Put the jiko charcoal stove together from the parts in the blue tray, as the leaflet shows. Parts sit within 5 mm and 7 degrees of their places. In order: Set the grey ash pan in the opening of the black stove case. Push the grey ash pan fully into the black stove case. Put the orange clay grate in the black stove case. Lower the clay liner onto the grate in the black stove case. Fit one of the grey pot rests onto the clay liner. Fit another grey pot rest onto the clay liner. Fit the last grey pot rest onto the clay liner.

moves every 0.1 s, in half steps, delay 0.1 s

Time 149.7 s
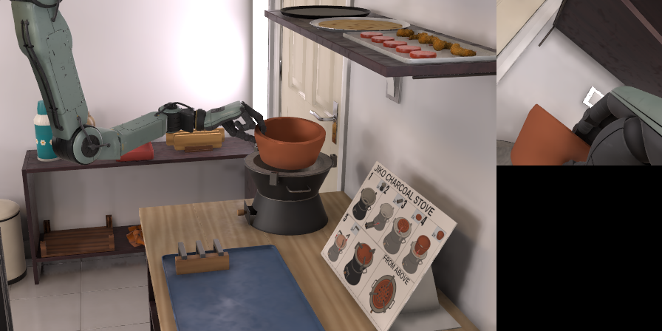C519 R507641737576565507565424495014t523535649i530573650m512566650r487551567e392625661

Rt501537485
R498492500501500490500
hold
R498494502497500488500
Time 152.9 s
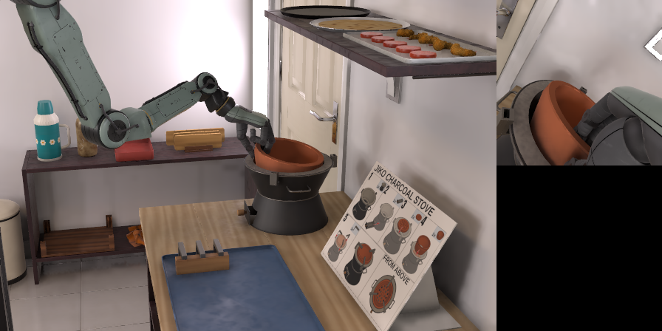C519 R508657740518598501598482503008t521538648i530567649m508565648r487552567e409618673

R498502498t497508498m500498500
R498502498t499506498i500501500
R498502498t502505498i499499499m500498498r500499501
R498502500t502504499i499500500r500499502
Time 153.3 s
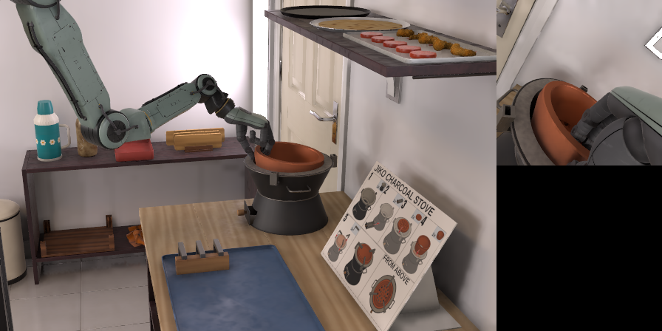C519 R508658740518598501598482503011t518538648i531569649m508568650r487552567e408619673

Rt502504499m500498499r500499503
Rt500504499r500499503
Rt500503499m500499500r500499503
Rr500499503
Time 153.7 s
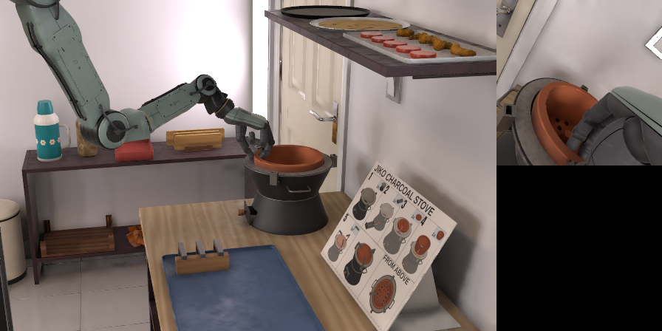C519 R508658740518598501598482503012t520537648i530569650m508568650r487551570e408619673

R500506498500500506500t500502500
Rt500501500m500499500r500500499
Rt500499500m500501500
Ri500501500
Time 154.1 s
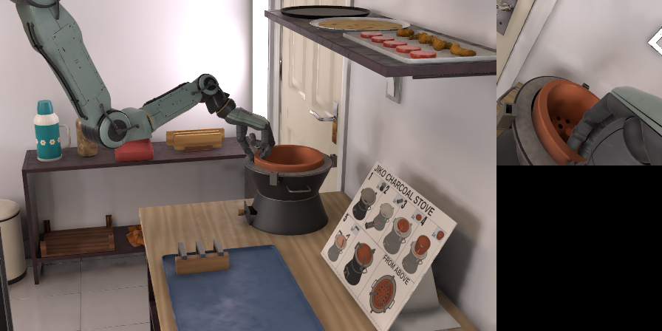C519 R508658740516599501599484503012t520537649i530569650m508568650r487550572e409618673

Rt500498500i500502500m500501500
Ri500502500m500501500
Rt500495500i500504500m500503500
Rt500491500i500508500m500508499r500500502
Rt500486500i500511500m500513499r500499505
Rt500484501i500511501m500512500r500499506
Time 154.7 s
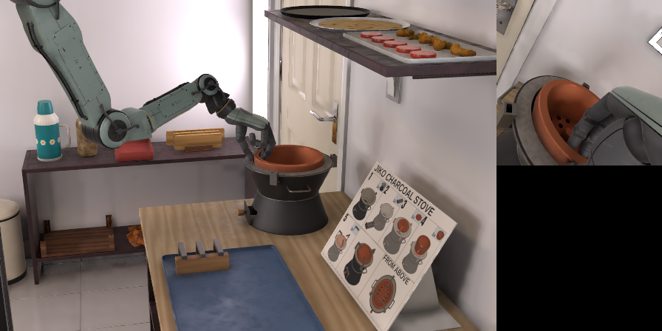C519 R508659740516599501599484503019t520535648i530574650m508573650r487550571e409618673

Rt500486501r500499506
Rt500489501
R498502500t500491501
R498484500r500500501
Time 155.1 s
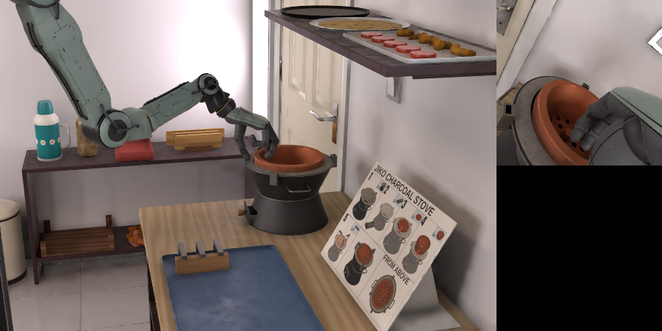C519 R508658740516599501599484503042t520523648i530584650m508584650r487549578e409618674

R498464498500502498500t499492500i501503499m500503500
R500440480504510496500t500497500i501506500m500506500
R496432454510518495500t500503500i500504500m500504500
R486450425515524493500t500502500i500506500m500506500
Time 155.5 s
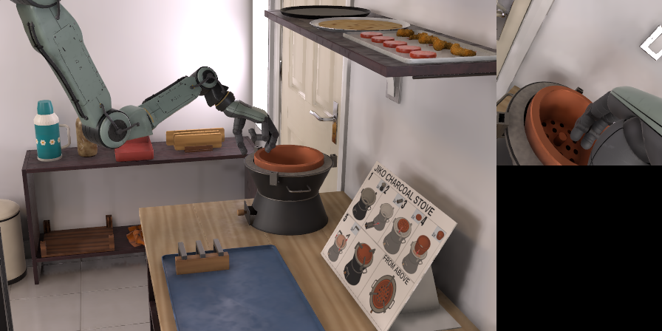C519 R507651738517599501599483500053t519515649i531587650m509587650r487549579e409618673

R478478404517528491500
R472500399517530491500t500496500i500506500m500506500
R470512401517532491500t500499500i500502500m500502500
R465518407517532491500t500496500i500504500m500504500
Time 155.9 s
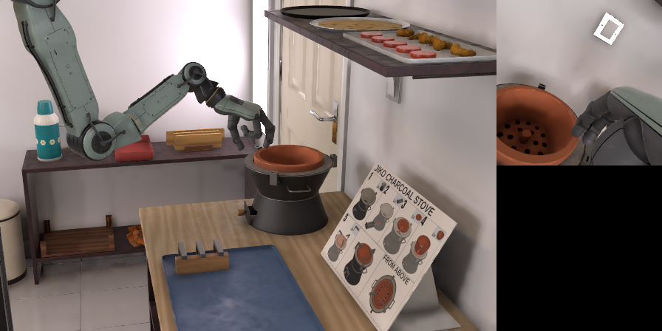C519 R504644719524597510595479478058t519516649i531594650m509594650r487549579e400624662

R461522409517534493500t500498500i500502500m500502500
R457528412514534495500t500495500i500505500m500505500
R453530416512536497500t500493500i500507500m500507500
R450532420510536503500t500490500i500510500m500510500
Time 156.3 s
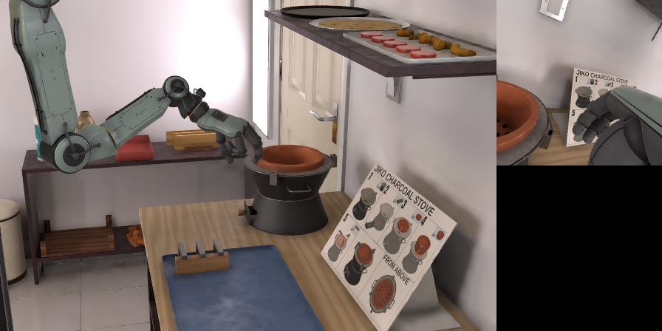C519 R495649700532594515585479452065t519513649i531597650m509597650r487549579e386627649

R450534424505536506500t500489500i500510500m500511500
R449536430503536510500t500489500i500511500m500511500
R449538434501534514500
R449540438499534518500t500497500
